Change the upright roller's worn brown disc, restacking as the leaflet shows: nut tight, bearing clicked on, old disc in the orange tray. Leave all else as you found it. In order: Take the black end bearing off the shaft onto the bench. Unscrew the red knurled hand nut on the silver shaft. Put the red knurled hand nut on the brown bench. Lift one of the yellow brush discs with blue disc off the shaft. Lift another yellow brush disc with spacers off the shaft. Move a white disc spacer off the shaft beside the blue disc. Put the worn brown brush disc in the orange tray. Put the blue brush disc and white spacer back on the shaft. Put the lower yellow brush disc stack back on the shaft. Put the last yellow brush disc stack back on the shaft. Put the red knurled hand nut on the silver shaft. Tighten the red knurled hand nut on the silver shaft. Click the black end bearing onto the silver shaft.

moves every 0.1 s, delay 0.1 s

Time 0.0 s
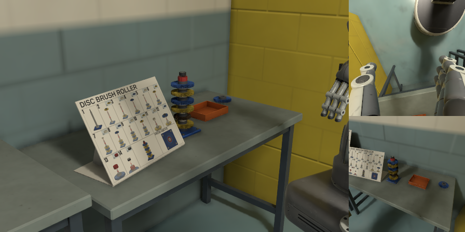C520 R653614578500600500412500453152t500408676i530590678m500590678r470590678e629504491

hold
Ri500503499r500503499
Ri500513494r500513494
Ri500520490r500520490
Ri500528483r500528483
Ri500522485r500522485
Ri500512491r500512491
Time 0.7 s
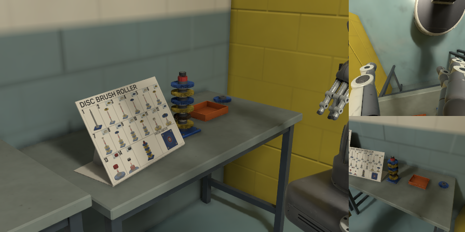C520 R653614578500600500412500453152t500407676i530619662m500590678r470619662e629504491

Ri500506495r500506495
Ri500503497r500503497
Rt500501500m500499500
R495497499500501500500t500509500m500491500
R488493498500504500500t500512500m500488500
R476487497500508500500t500511499m500489499
R464481495500511500500t500509499m500490499
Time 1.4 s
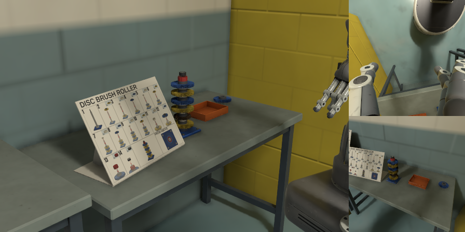C520 R649612578500600500410500457139t500417677i530621660m500580679r470621660e626503489

R456477494500513500500t500508500m500489500
R452476493500515500500t500507500m500488500
R452477493499515500500t500507500m500488500
R452478493499515501500t500507500m500488500
R451480493500515501500t500507500m500488500
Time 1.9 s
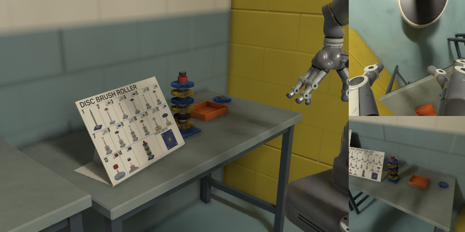C520 R624599574501600500402501482111t500428676i530621660m500563678r470621660e617500480

R450481493500515500500t500508500m500488500
R450481493499515500500t500509500m500488500
R450482494499515501500t500509500m500488500
R450484494500516501500t500510499m500488500
R449485493500516501500t500510500m500488500
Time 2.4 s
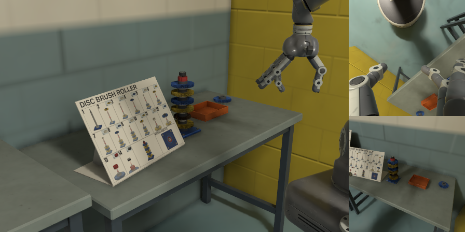C520 R597589571501600500401500512083t500439676i530621660m500545678r470621660e612499475

R448486492500516501500t500510500m500489500
R448488493500516501500t500509500m500495500
R449489493500516500500t500511500m500496500
R450491493499515500500t500512500
R458493494500512501500t500512500m500498500
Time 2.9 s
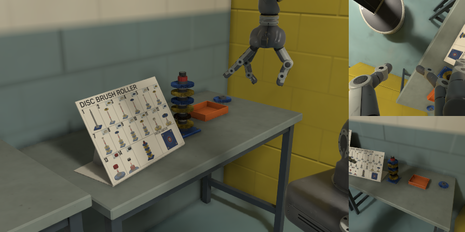C520 R568582567501600500409501542057t500453676i530621660m500533678r470621660e609499479

R471496496500509501500t500512500
R485497498500505501500t500507499i500502498m500487497r500502498
Rt500503500i500504496m500499500r500504496
R500500500t500508498i500503497m500490498r500503497
Rt500502500i500505496m500506501r500505496
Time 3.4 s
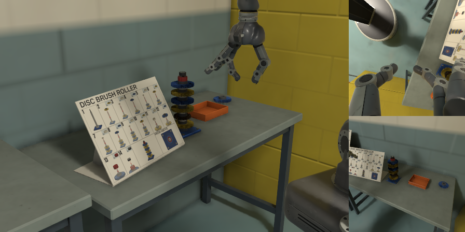C520 R557580566500600500415500553039t500464676i530620661m500527677r470620661e607500481

Ri500503497m500505501r500503497
Ri500505496r500505496 B503500500
Ri500502498r500502498 B510500500
B519500500
B529500500
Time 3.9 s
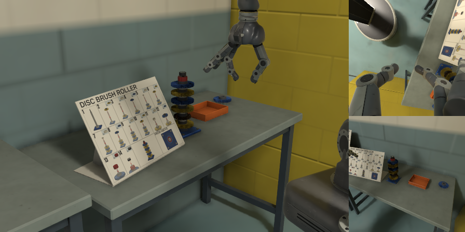C520 R556580568500600500415500553041t500467676i530624657m500531678r470624657e605500485

B538500500
B546500500
B552500500
B558500500
B563500500
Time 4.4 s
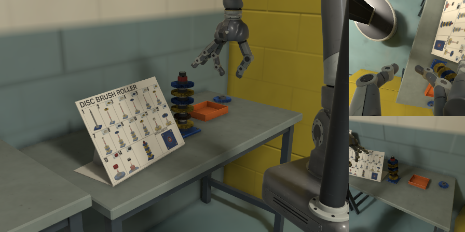C520 R545580589500600500415500552041t500467676i530624657m500531678r470624657e593500508

B566500500
B568500500
B568500500
B567500500
B564500500
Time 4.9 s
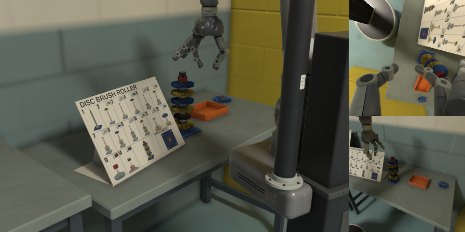C520 R527580622500600500415500552041t500467676i530624657m500531678r470624657e575500540

B560500500
B555500500
B549500500
B541500500
B532500500
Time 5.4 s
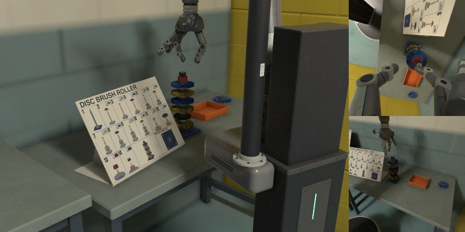C520 R513580649500600500415500552041t500467676i530624657m500531678r470624657e562500566

B523500500
B514500500
hold
hold
hold
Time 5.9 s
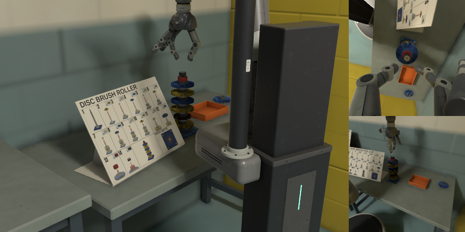C520 R509580656500600500415500552041t500467676i530624657m500531678r470624657e559500572

hold
R499508500500500501500
R499516499501500502500
R498524499502500503500
R498528499502500503500
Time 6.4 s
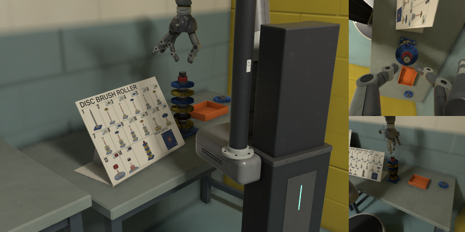C520 R508585656498600501415498552041t500467676i530624657m500531678r470624657e559500571

R498525499502500502500
R499518499
R500513499
R500511500
R500507501
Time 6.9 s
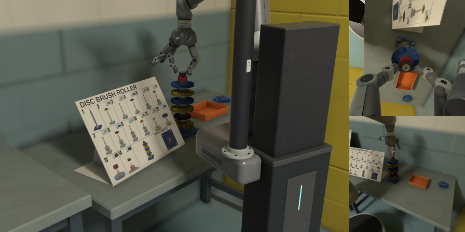C520 R508596655496600503415495553041t500467676i530624657m500531678r470624657e559500572

hold
hold
hold
Rt500505500m500495500
hold
Rm500495500
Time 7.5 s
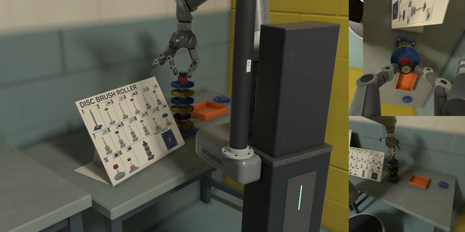C520 R508597656496600503415495552037t500468676i530624657m500529678r470624657e559500572

Rt500505500m500495500
Rt500504500m500495500
Rt500501500m500495500
Rt500499500m500495500
Rm500495500
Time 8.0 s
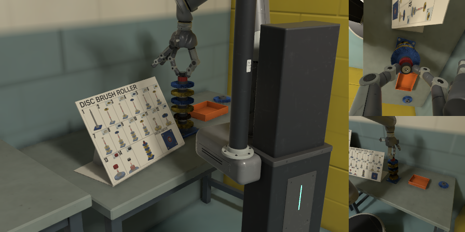C520 R508597656496600503415495552027t500472676i530624657m500522678r470624657e559500572

Rt500507498i500499501m500491497r500499501
Rt500519494i500494505m500475489r500494505
Rt500530487i500493506m500461478r500493506
Rt500531486i500492506m500458475r500492506
R500499500t500531486i500492506m500457475r500492506
R500497500i500492506r500492506
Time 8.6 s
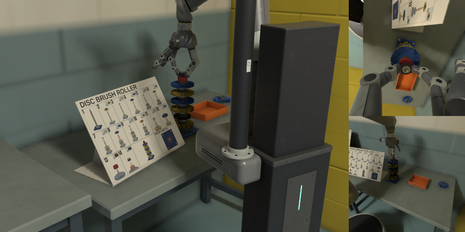C520 R508597656496600503415495552021t500475675i530617664m500520677r470617663e559500572

R500495500i500492505r500492505
R500493500i500492505r500492505
Ri500492505r500492505
R500499500i500492505r500492505
Ri500492505r500492505
